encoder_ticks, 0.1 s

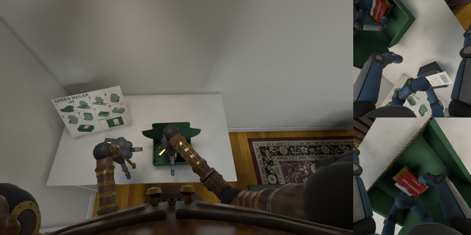R joints -33 -1 -1 83 0 -82 35, 444 7 62, 0 0 -100, 100 -1 0, 107, tips 0 -152 151, 36 0 181, 0 -25 113, -35 0 180. L joints 12 -26 -1 118 12 -74 -15, 426 248 181, 34 -14 -93, -94 1 -34, 106, tips 0 151 152, 48 0 179, 0 25 113, -47 0 179. Torso joints 714. Base. Camera 98 -2 1140, 48 -3 -88, -6 -100 0
1676,2039,2031,2990,2049,1117,2444,107,0,-152,151,36,0,181,0,-25,113,-35,0,180,2185,1750,2037,3393,2182,1202,1882,106,0,151,152,48,0,179,0,25,113,-47,0,179,714,0,0,2048

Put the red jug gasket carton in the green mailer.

1676,2039,2031,2990,2049,1117,2443,107,0,-152,151,28,0,178,0,-25,113,-27,0,178,2184,1750,2036,3393,2182,1203,1883,106,0,151,152,48,0,179,0,25,114,-47,0,179,714,0,0,2048
